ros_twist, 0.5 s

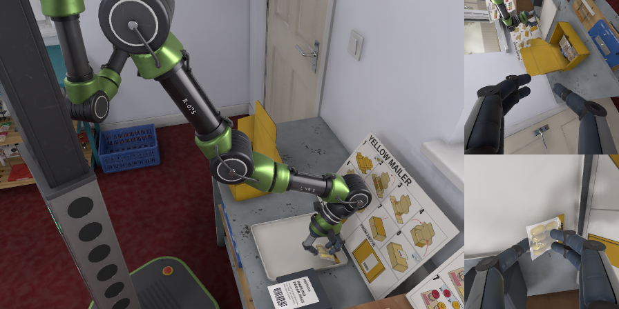R 412 -473 48, 6 -3 -100, 90 -43 7, 27, tips 0 -23 143, 12 21 145, -12 22 145. L 388 235 325, 36 -83 -42, -2 44 -90, 34, tips 0 26 145, 12 -25 147, -12 -25 147. Base. Camera -201 -859 977, 47 62 -63, 79 -62 -3

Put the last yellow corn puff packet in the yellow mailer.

right_twist: {linear: {x: 0.046, y: -0.021, z: 0.044}, angular: {x: -0.07, y: -0.13, z: 0.00}}
right_gripper: {position: 0.004}
right_thumb: {thumb_x: 0.000, thumb_y: 0.007, thumb_z: 0.001}
right_index: {index_x: 0.000, index_y: -0.008, index_z: 0.001}
right_middle: {middle_x: 0.000, middle_y: -0.008, middle_z: 0.001}
left_twist: {linear: {x: -0.001, y: 0.000, z: 0.000}, angular: {x: 0.00, y: 0.00, z: 0.00}}
left_gripper: {position: 0.034}
left_thumb: {thumb_x: 0.000, thumb_y: 0.000, thumb_z: 0.000}
left_index: {index_x: 0.000, index_y: 0.000, index_z: 0.000}
left_middle: {middle_x: 0.000, middle_y: 0.000, middle_z: 0.000}
cmd_vel: {linear: {x: 0.000, y: 0.000}, angular: {z: 0.000}}
